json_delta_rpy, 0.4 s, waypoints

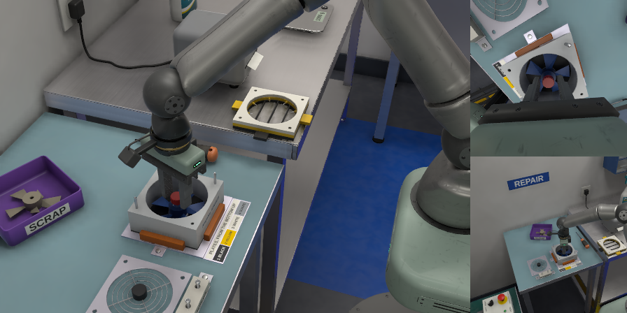R 530 220 857, 0 0 -100, 94 -35 0, 35. Base. Camera 191 894 1586, 24 -72 -65, -95 -32 0

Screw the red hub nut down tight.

{"arm": {"position": {"x": -0.2, "y": -0.5, "z": 0.3}, "rotation": {"roll": -0.1, "pitch": 0.0, "yaw": 50.8}}}
